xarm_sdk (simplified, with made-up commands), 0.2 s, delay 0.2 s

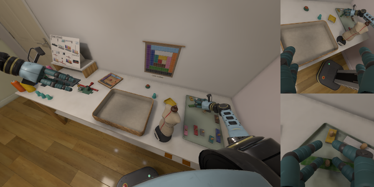R 457 -653 54, 80 -4 -60, -5 -100 -1, 16, tips 19 -16 131, 19 16 131, -19 17 131, -19 -15 131. L 522 174 435, 2 -74 -68, -82 -40 41, 112, tips 19 66 131, 19 -66 131, -19 -66 131, -19 66 131. Base. Camera 129 -25 700, 65 -21 -73, -31 -95 0
right.set_servo_cartesian([457.3, -652.5, 53.9, -179.5, -53.3, -3.5])
right.set_gripper_position(123)
right.move_thumb(18.6, -16.1, 130.6)
right.move_index(18.6, 16.2, 130.9)
right.move_middle(-18.6, 17.1, 130.8)
right.move_ring(-18.6, -15.4, 130.8)
left.set_servo_cartesian([522.5, 174.3, 434.8, 149.0, -37.9, -44.0])
left.set_gripper_position(850)
left.move_thumb(18.6, 66.1, 131.0)
left.move_index(18.6, -66.1, 131.0)
left.move_middle(-18.6, -66.1, 131.0)
left.move_ring(-18.6, 66.2, 131.0)
base.move(0.0, 0.0, 0.0)

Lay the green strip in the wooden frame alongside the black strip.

right.set_servo_cartesian([457.0, -652.5, 43.1, -179.5, -53.2, -3.5])
right.set_gripper_position(28)
right.move_thumb(18.6, -9.8, 130.7)
right.move_index(18.6, 8.7, 131.0)
right.move_middle(-18.6, 11.0, 130.8)
right.move_ring(-18.6, -9.0, 130.8)
left.set_servo_cartesian([522.4, 174.1, 434.8, 148.9, -37.9, -44.0])
base.move(0.2, 0.2, 0.0)
